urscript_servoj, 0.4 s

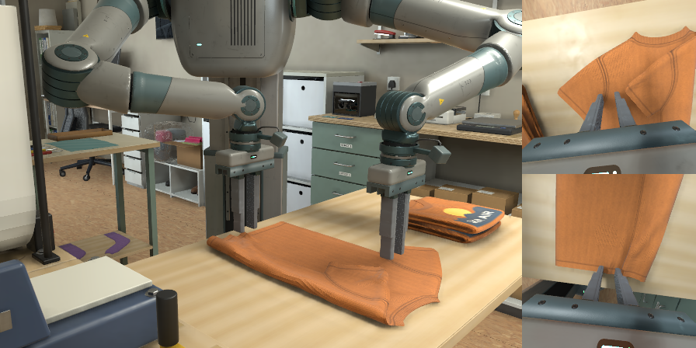R joints 66 2 -108 112 -120 83 -120, 341 91 33, 0 0 -100, 82 -57 0, 27. L joints 52 68 -85 117 62 -70 109, 436 392 33, 1 0 -100, 82 -57 1, 27. Torso joints 842. Base. Camera 1364 300 388, -96 -16 -23, -17 99 0
servoj([1.1432, 0.0310, -1.8884, 1.9482, -2.0933, 1.4501, -2.0888]) # right
rq_move(201) # right
servoj([0.9087, 1.1845, -1.4864, 2.0482, 1.0806, -1.2203, 1.9089]) # left
rq_move(201) # left
set_torso([0.842])
set_base([0.000, 0.000, 0.0000])

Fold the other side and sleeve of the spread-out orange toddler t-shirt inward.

servoj([1.0923, -0.1006, -1.8997, 1.9546, -2.1166, 1.5113, -1.9596]) # right
rq_move(183) # right
servoj([0.8558, 1.3329, -1.4955, 2.1274, 1.0611, -1.1463, 1.8683]) # left
rq_move(183) # left
set_torso([0.841])
set_base([0.000, 0.000, -0.0002])
